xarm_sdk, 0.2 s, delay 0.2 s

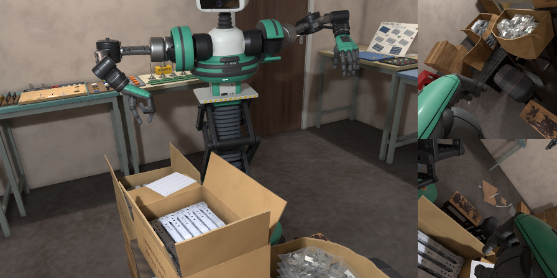R 402 -400 1072, 22 4 -98, -18 98 0, 8, tips 15 30 125, 16 63 125, 6 44 74, -10 40 66, -21 39 60. L 321 399 1154, -1 0 -100, -98 17 1, 96, tips 15 12 123, 21 -106 124, 4 -106 125, -13 -107 122, -28 -104 102. Base. Camera 1573 -393 1483, -90 17 -40, 21 98 -5
right.set_servo_cartesian([402.3, -400.2, 1071.7, -179.8, 12.8, -169.3])
right.set_gripper_position(73)
right.move_thumb(14.9, 30.1, 124.6)
right.move_index(15.5, 62.9, 125.0)
right.move_middle(5.9, 43.9, 74.0)
right.move_ring(-9.8, 40.0, 66.2)
right.move_little(-21.5, 39.2, 59.6)
left.set_servo_cartesian([320.7, 398.7, 1154.3, 179.5, -0.1, -99.9])
left.set_gripper_position(850)
left.move_thumb(15.1, 12.0, 123.1)
left.move_index(21.1, -105.7, 124.2)
left.move_middle(4.0, -106.2, 125.3)
left.move_ring(-12.5, -106.9, 121.6)
left.move_little(-28.1, -104.4, 102.2)
base.move(0.0, 0.0, 0.0)

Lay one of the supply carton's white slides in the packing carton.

right.set_servo_cartesian([395.4, -453.8, 1003.0, -180.5, 14.2, -175.4])
right.set_gripper_position(75)
right.move_thumb(14.5, 29.4, 124.0)
right.move_index(15.0, 63.3, 124.9)
right.move_middle(5.8, 43.7, 74.0)
right.move_ring(-9.9, 40.0, 66.3)
right.move_little(-21.3, 39.2, 60.1)
left.set_servo_cartesian([320.5, 398.2, 1154.5, 179.5, -0.1, -99.9])
